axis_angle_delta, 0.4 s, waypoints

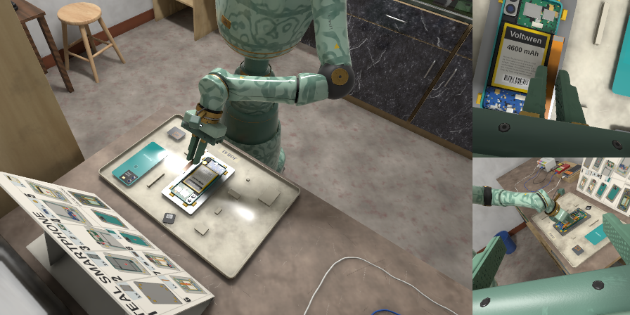R 405 -69 436, 4 95 -30, 99 -7 -10, 110. L 442 362 63, 44 19 -88, 40 -92 0, 12. Camera 662 890 748, -36 -53 -77, -86 50 6

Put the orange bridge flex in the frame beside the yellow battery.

right position: 0.0 0.0 0.0
left position: 0.6 3.4 -1.8; rotation: 0.00 0.02 -1.00 1.0; gripper: 1.1
